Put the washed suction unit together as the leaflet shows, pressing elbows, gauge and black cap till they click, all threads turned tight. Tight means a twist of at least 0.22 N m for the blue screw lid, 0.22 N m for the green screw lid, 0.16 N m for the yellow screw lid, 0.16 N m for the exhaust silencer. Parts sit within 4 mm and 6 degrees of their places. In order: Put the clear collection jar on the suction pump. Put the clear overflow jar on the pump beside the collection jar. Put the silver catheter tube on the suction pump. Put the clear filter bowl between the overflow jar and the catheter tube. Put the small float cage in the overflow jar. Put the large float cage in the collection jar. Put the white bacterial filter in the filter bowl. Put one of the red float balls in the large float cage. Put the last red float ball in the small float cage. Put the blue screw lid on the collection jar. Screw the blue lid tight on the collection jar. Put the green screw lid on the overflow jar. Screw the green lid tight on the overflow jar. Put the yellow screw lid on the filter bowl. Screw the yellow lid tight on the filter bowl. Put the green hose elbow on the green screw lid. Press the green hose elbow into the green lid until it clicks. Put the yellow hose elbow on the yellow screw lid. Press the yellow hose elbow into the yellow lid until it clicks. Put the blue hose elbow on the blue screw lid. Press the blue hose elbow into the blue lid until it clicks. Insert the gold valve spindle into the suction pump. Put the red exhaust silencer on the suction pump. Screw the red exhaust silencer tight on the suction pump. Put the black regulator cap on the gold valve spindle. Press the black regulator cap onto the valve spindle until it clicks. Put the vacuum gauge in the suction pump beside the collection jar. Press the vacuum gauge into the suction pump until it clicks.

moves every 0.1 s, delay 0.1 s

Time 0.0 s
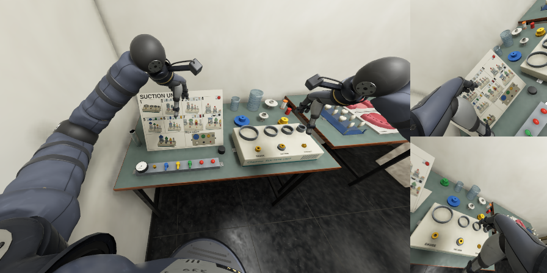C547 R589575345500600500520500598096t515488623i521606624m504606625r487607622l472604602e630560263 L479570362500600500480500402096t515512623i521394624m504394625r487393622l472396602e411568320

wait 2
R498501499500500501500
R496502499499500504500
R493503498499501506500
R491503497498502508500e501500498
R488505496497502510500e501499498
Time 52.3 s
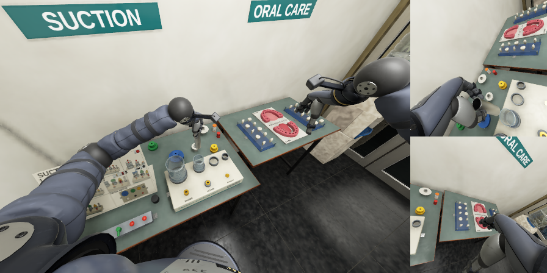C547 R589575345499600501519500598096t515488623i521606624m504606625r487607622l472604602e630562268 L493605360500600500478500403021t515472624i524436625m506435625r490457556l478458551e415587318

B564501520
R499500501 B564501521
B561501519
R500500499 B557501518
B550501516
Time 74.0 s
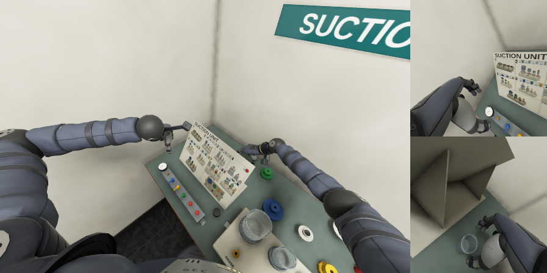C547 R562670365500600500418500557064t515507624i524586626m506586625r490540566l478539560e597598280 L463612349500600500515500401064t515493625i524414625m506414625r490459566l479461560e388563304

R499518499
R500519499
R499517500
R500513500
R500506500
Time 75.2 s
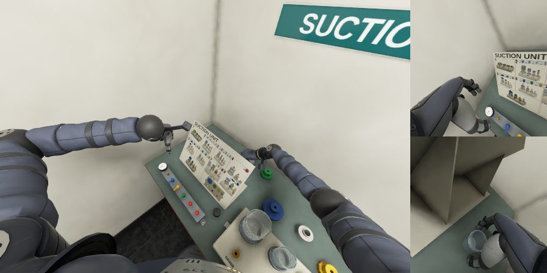C547 R562681365500600500418500557058t515510625i524583626m506583625r490540566l478539560e590602281 L463612349500600500515500401064t515493625i524414625m506414625r490459566l479461560e388563304

Rt500504500i500495500m500495500
Rt500504500i500495500m500495500
Rt500504500i500495500m500495500
Rt500504500i500494500m500495500
Rt499500500i500494500m500495500
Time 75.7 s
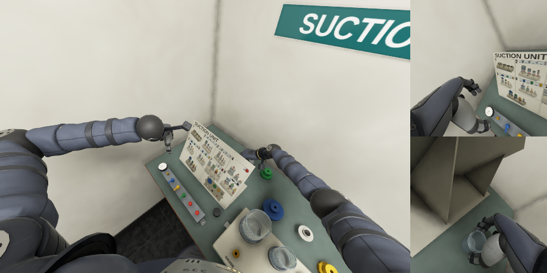C547 R562681365500600500418500557045t515516625i524576626m506576625r490540566l478539560e590602281 L463612349500600500515500401064t515493625i524414625m506414625r490459566l479461560e388563304

Rt500503499i500498499m500499499
Rt501511499i500497499m500497499r500500498l501500498
Rt502518497i499495499m500495498r500500497l501500497
R500499500t501519497i499492499m500492498r500500497
R500493500i499490498m500490497r500500497l501500497
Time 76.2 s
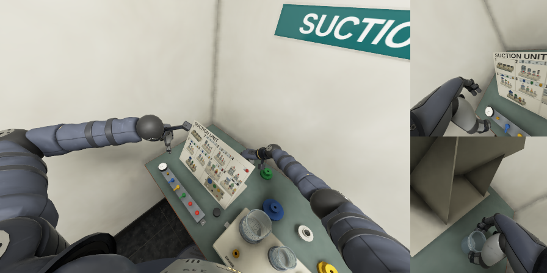C547 R562681365500600500418500557042t515517624i524574625m506574625r490540565l479539558e590602281 L463612349500600500515500401064t515493625i524414625m506414625r490459566l479461560e388563304

R500485500r500500497
R500475500r500500497l500500498e520491496
R500467499t501518497r500500497l500500498e523487496
R501460499
R500457500r500501497l500501498
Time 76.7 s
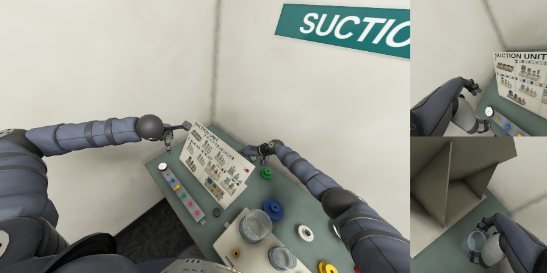C547 R562670365500600500418500557041t515517624i524573625m507574625r490540560l479539555e598598280 L463612349500600500515500401064t515493625i524414625m506414625r490459566l479461560e388563304

R499465499
R499475500
R500488500r500501499l500501498
hold
hold
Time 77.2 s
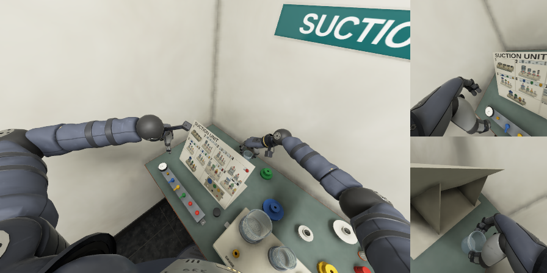C547 R562655365500600500418500557041t515517624i524573625m507573625r490541557l478541552e604593279 L463612349500600500515500401064t515493625i524414625m506414625r490459566l479461560e388563305

Rr499501499l500501499
R500499500 B500500492
B500500478
R502500499 L501500500 B500500461
L503500500 B500500447
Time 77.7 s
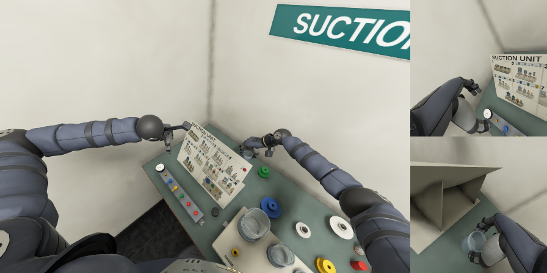C547 R562654365500600500418500557041t515517624i524573625m507573625r490542556l478542551e604593280 L463612349501600500515500401064t515493625i524414625m506414625r490459566l479461560e387563303

B500500437
R502500500 B500500431
R501499499 L501499500 B500500429
B500500431
B500500436
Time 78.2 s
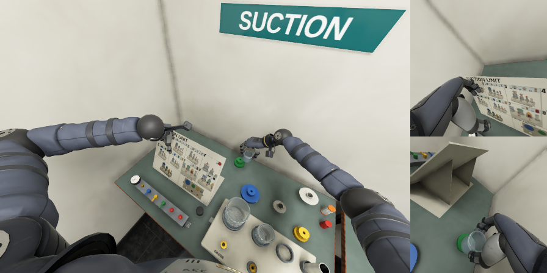C547 R563655364500600500418500557041t515517624i524573625m507573625r490542556l478542551e603593281 L463612349500600500515500401064t515493625i524414625m506414625r490459566l479461560e386563302

L500500499 B500500445
R499500500 L499500499 B500500457
B500500473
B500500488
R497499501500500499500 L497500499
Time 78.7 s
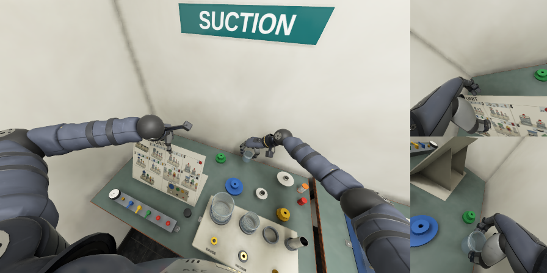C547 R562655364500600500418500557041t515517624i524573625m507573625r490542556l478542551e604593279 L463612349500600500515500401064t515493625i524414625m506414625r490459566l479461560e387563304

hold
L499500500
hold
hold
R501499488500497500500
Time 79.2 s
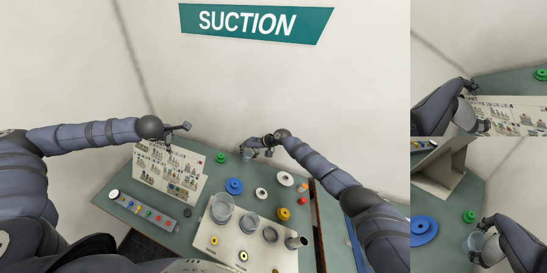C547 R562655365500600500418500557041t515517624i524573625m507573625r490542556l478542551e604593279 L463612349500600500515500401064t515493625i524414625m506414625r490459566l479461560e388563304

R502497475500494500500t502519496m499491498r500501499
R504497462500490500500
R505496452500487500500
R505495446500484500500
R505495445499483500500
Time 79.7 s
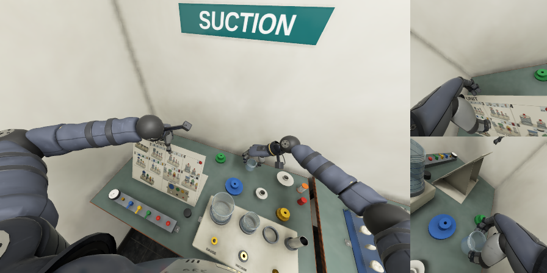C547 R564653347501600501410500543041t516518624i524573625m506573625r490543555l478542550e613593268 L463612349500600500515500401064t515493625i524414625m506414625r490459566l479461560e388563304

R505496444499482500500e524490470
R505496444499481501500
R505495444499481501500
R505495444499481500500
R505496444499480500500
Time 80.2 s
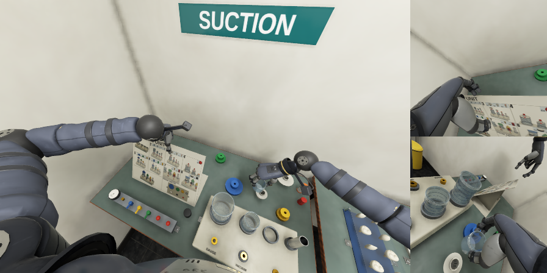C547 R566650317501600501401500510041t516518624i524573625m506573625r490543555l478542550e626588251 L463612349500600500515500401064t515493625i524414625m506414625r490459566l479461560e388563304

R505497444499481500500
R505498444499482501500
R505499445499482500500
R504502448499484500500
R504505454499487500500
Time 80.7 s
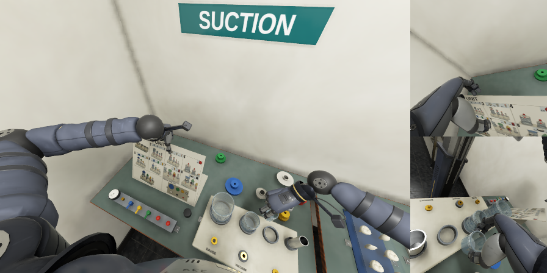C547 R569649287501600501403501476041t516518624i524573625m506573625r490543555l478542550e633581235 L463612349500600500515500401064t515493625i524414625m506414625r490459566l479461560e388563305

R503508466499490500500
R502510480499494500500t500518497m501491498
R501507491499497500500
hold
hold
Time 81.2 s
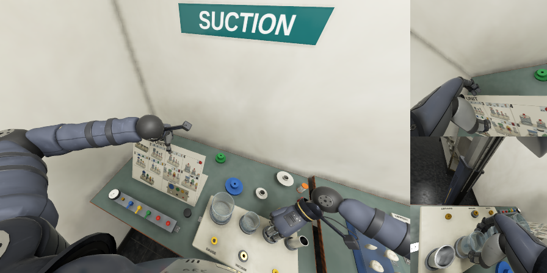C547 R570653274500600500407500463041t515517624i524573625m507573626r490543555l478542550e635577228 L463612349500600500515500401064t515493625i524414625m506414625r490459566l479461560e388563304

hold
hold
R500501500501500501500
R500503500
R500504500501500500500
R500505500502500500500
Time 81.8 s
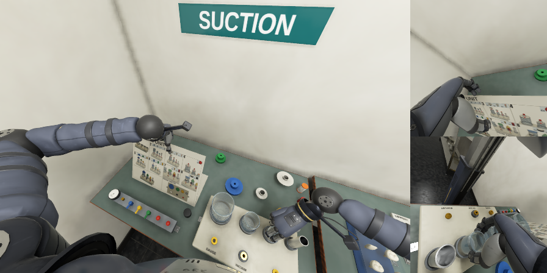C547 R570654274500600501407500463041t515517624i524573625m507573626r490543555l478542550e635577228 L463612349500600500515500401064t515493625i524414625m506414625r490459566l479461560e388563304

R500505500
R500505500
R499505500500500501500
R499505500t502519496
R500505500
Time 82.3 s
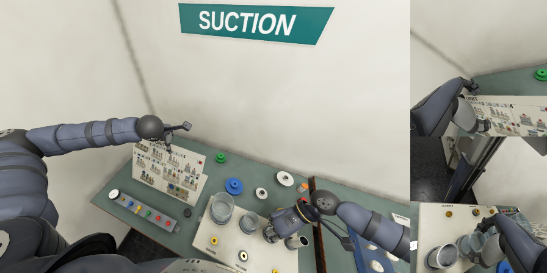C547 R569657274499600502407500463041t515517624i524573625m507573626r490543555l478542550e635578228 L463612349500600500515500401064t515493625i524414625m506414625r490459566l479461560e388563305

R500505500
R500505500
R500505500
R500505500
R500505500
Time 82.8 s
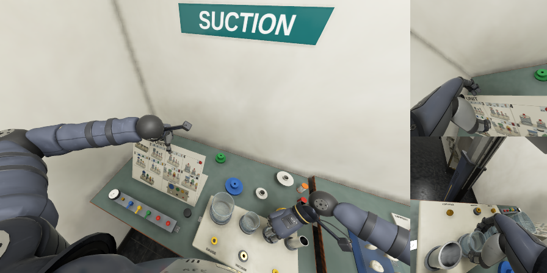C547 R569659274499600502407500463041t516517624i524573625m507573626r490543555l478542550e634579228 L463612349500600500515500401064t515493625i524414625m506414625r490459566l479461560e388563305

R500506500
R500506500
R500505500e500500503
R500505500
R500504500
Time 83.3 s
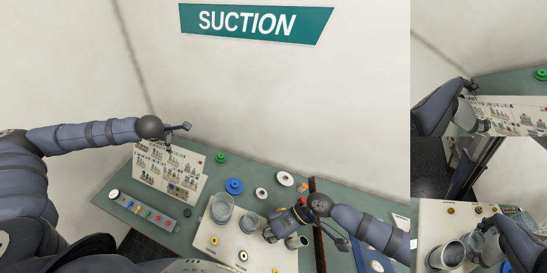C547 R569662274499600502407500463041t516517624i524573625m507573626r490543555l478542550e634581229 L463612349500600500515500401064t515493625i524414625m506414625r490459566l479461560e388563305

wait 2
Rt501509499i499495500m500495499
R500500500t500501500i500500501m500499500
Rt500499500i500502500m500502500
R501499500t500498500i500503500m500503500
R501493499t500497500i500504499m500504500
R500485499t500493500i500508500m500509500r500499502l500499501
R500480500t499494500i500508500r500498506l501498505
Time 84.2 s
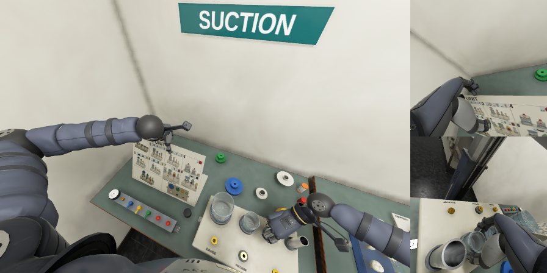C547 R570662274499600502407500463047t516514624i524577626m507577626r490543555l478542550e634580229 L463612349500600500515500401064t515493625i524414625m506414625r490459566l479461560e388563304

R500479502t499497500r500499504l500498504
R501481509500499500500r500497504l501498506
R503484518500497500500r500499505
R505490532499496500500l501500504
R507497543499495499500r500501503l500500502
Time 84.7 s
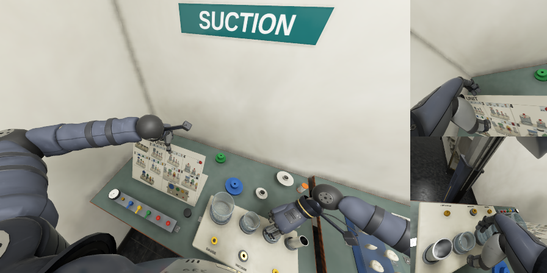C547 R570652278499600503408500462060t515509624i524584626m507584626r490539562l478539557e635577230 L463612349500600500515500401064t515493625i524414625m506414625r490459566l479461560e388563305

R508502548499493499500
R508505549500493500500r500500501
R507508548500493500500
R507511546500493499500e479511541
R507517542500493499500
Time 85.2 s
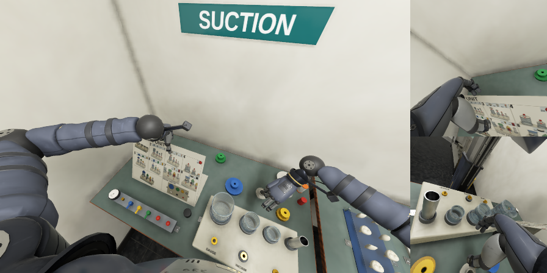C547 R575653303499600501413499451060t515509624i524584626m507584626r490540566l478539559e627587249 L463612349500600500515500401064t515493625i524414625m506414625r490459566l479461560e388563304

R507522537500494499500
R505526527500495499500
R503527518500496499500
R502524509
R501519504501498499500
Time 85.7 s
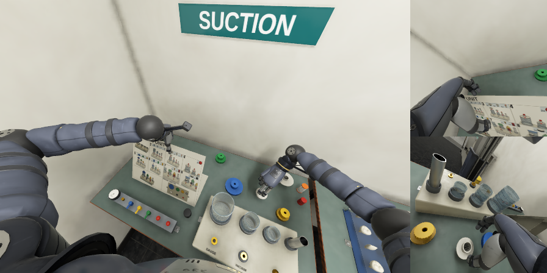C547 R578665320499600500418499442060t515509624i524584626m507584626r490540566l478539559e615593266 L463612349500600500515500401064t515493625i524414625m506414625r490459566l479461560e388563304

R501511501
hold
hold
hold
hold
R498508499t500505500i500495500m499494500
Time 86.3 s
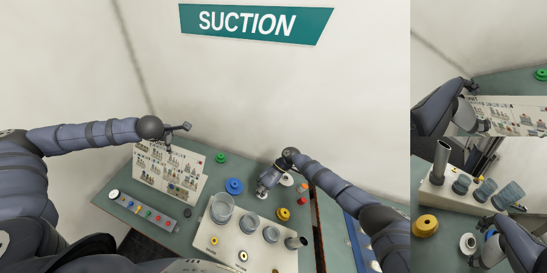C547 R578670321500600500420500441060t515509624i524584626m507584626r490540566l478539559e612595268 L463612349500600500515500401064t515493625i524414625m506414625r490459566l479461560e388563304

R497517498
R497519499i500495500m500494500
R499516500t500500499i499499500m500499500
R500510500t500505500i499497500m500497499
Rt500502500i500498500m500499500
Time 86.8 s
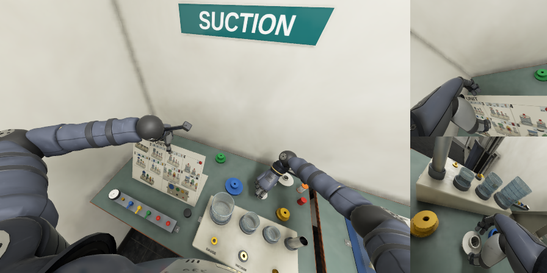C547 R577676321500600500419500441050t515514624i524579626m506578626r490540566l478539559e609598269 L463612349500600500515500401064t515493625i524414625m506414625r490459566l479461560e388563304

R500500500500500500500t500505500i500497500m500497499
Rt499500500i501500500m500501500
Rt500499500
Rt500503500i500495500m500496500
Rt500505500
Ri500494500m500495500
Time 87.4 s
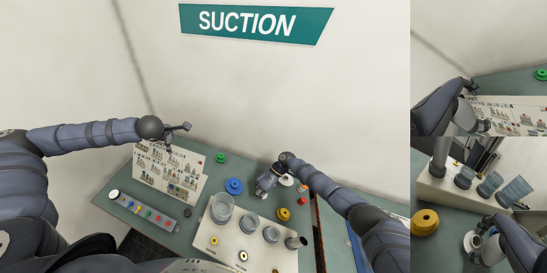C547 R577678321500600500419500441041t515518624i524574626m506575625r490540566l478539559e608598269 L463612349500600500515500401064t515493625i524414625m506414625r490459566l479461560e388563304

Rt500504500i500494500m500495500
Rt500504500i500494500m500495500
Rt500504500i500494500m500495500
Rt500504500i500494500m500495500
Rt500504500i500494500m500495500
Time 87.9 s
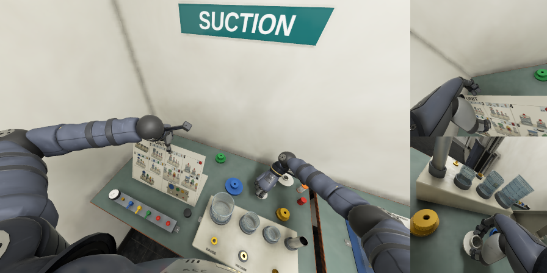C547 R577678321500600500419500441027t515524624i524566626m506567625r490540566l478539559e608598269 L463612349500600500515500401064t515493625i524414625m506414625r490459566l479461560e388563304

Rt500499500i500499499m500495500
Rt500502500i499497499m500499500
Rt501510498i499494499m500498499r500500499
Rt502517496i499492498m500496498r500500497l501500497
R500499500t502517495i499491497m500494497
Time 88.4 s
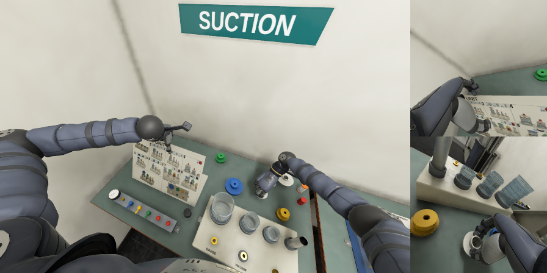C547 R577678321500600500419500441024t515524625i524564626m506564625r490540565l478539559e608598269 L463612349500600500515500401064t515493625i524414625m506414625r490459566l479461560e388563304

R500493500t501517496i498490497m500493497r500500497l501501497
R500485500i498489497r500500497l501501497
R499475499500499500500t501517496
R498467497500497500500r500500497l500500498e515486497
R496459494500496500500t502518495r500501497l500500498e517483496
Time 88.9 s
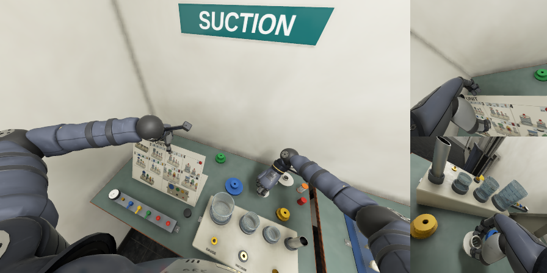C547 R577672321500600500420500440023t514525624i524563626m506563625r490540561l479540554e611596268 L463612349500600500515500401064t515493625i524414625m506414625r490459566l479461560e388563304

R493455490499495500500m499493497l500500498e517483494
R489455485499495501500t502519495m499492497r500501498l500501498
R485458480500495501500
R481463475500495500500
R478468471499494500500r499501499l500501499
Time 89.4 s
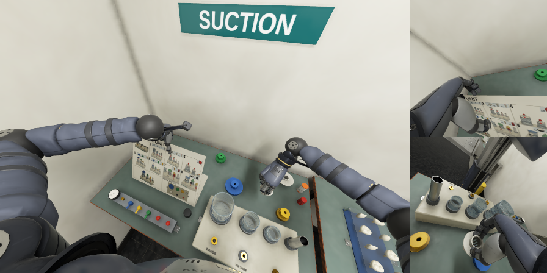C547 R571647313500600501426501433022t515526624i525563626m506563625r490541557l478541552e620588264 L463612349500600500515500401064t515493625i524414625m506414625r490459566l479461560e388563304

R475474467499494500500
R473478465499495500500
R470481462499494501500r500502499
R470484460500494501500e502499496
R473491464500496500500e500501498
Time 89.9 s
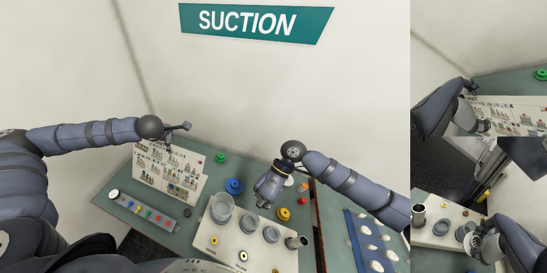C547 R556634294500600500434500425022t515526624i525563626m506563625r490543556l478542551e623586260 L463612349500600500515500401064t515493625i524414625m506414625r490459566l479461560e388563304

R478499471499497500500e498504499
R486511483
R494520493499499501500
R499523498
R500519500
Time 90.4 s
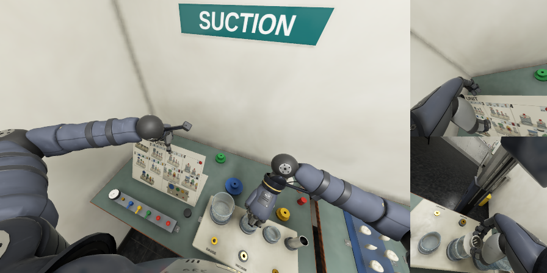C547 R548638284500600500437500422022t515526624i525563626m506563625r490543556l478542551e623589258 L463612349500600500515500401064t515493625i524414625m506414625r490459566l479461560e388563304

R500511500
R500504500
hold
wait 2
R500501500
R500503500
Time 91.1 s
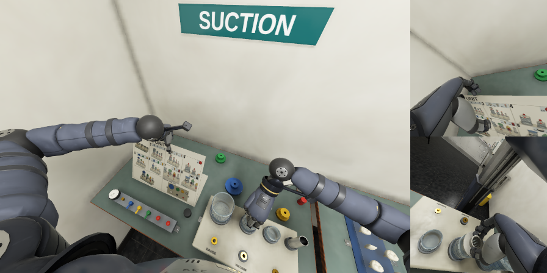C547 R548643284500600500437499422022t515526624i525563626m506563625r490543556l478542551e622590258 L463612349500600500515500401064t515493625i524414625m506414625r490459566l479461560e388563304

R500505500
R499505500t503519495i498488496
R499505500
R500505500
R500505500
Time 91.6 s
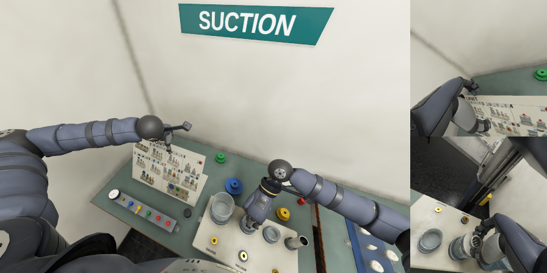C547 R548645284500600500437499422022t515526624i525563626m506563625r490543556l478542551e621591257 L463612349500600500515500401064t515493625i524414625m506414625r490459566l479461560e388563304

R500505500
R500505500
R500504500
R500504500
R500504500
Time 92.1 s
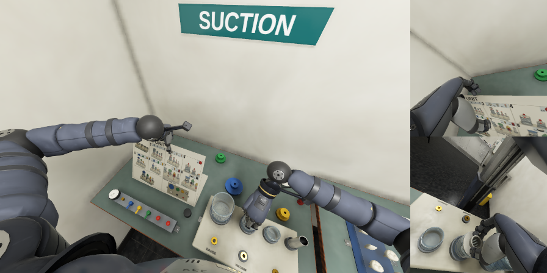C547 R548648284500600500437499422022t515526624i525563626m506563625r490543556l478542551e621592257 L463612349500600500515500401064t515493625i524414625m506414625r490459566l479461560e388563304

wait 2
R500500500t500510498i498494499m500497499
Rt500501500i500500501m500499500
Rt500498500i500501500m500501500
R501499500t500497500i500503500m500503500
R501492500t500497499i500504499m500504499
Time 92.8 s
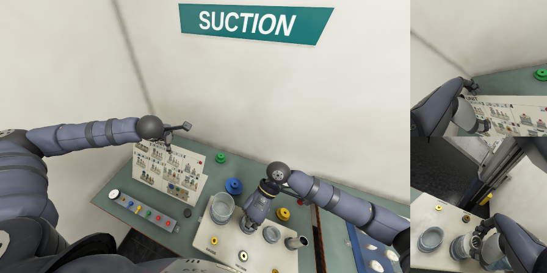C547 R548648284500600500437499422026t515523625i525564626m506564625r490543556l478542551e621593257 L463612349500600500515500401064t515493625i524414625m506414625r490459566l479461560e388563304

R501483500t500494500i500511499m500508500r500499502l500499501
R503481503501502500500t500493500i500512499m500511500r500496504l501498505
R508484507500506500500t500495500i499509500r500499505l500499504
R519492515500512500500t500498500m501505500r500499503l501498504
R529500524500518500500r500501504l501499504
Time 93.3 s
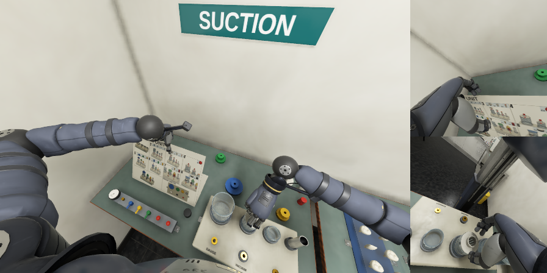C547 R551640286500600500433500426046t515516624i524577625m506576625r490541560l478540555e623589257 L463612349500600500515500401064t515493625i524414625m506414625r490459566l479461560e388563305

R537507530500524500500l501499504
R540511533500527500500r500501503
R540513534500529500500r500500502
R540514534500531500500
R540515533500532500500r500499501
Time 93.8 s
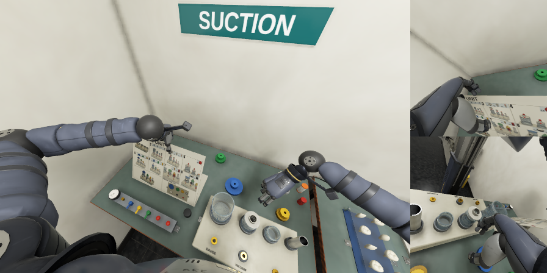C547 R571645303499600500406499466046t515516624i524578626m507577625r490541565l479539559e629585248 L463612349500600500515500401064t515493625i524414625m506414625r490459566l479461560e388563304

R540516533501533499500r500499501e505496491
R539516534501533499500e503498495
R539516534500533500500e500501497
R539517533500532500500
R539518533501531500500
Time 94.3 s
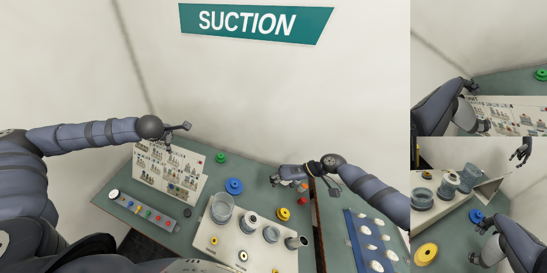C547 R591653319499600499402500521046t515516624i524578626m507577625r490540566l479539559e630584244 L463612349500600500515500401064t515493625i524414625m506414625r490459566l479461560e388563305

R538519533501530499500
R536520532500529499500
R534521530501526500500
R529521527501522500500
R519520519500516499500
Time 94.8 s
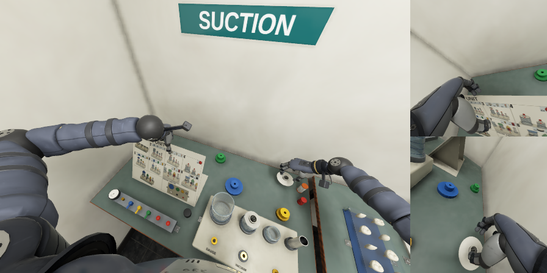C547 R613665337499600500430499572046t515516624i524578626m507577625r490540566l479539559e627589248 L463612349500600500515500401064t515493625i524414625m506414625r490459566l479461560e388563304

R510516511500511499500
R504509504
R501503501
hold
hold
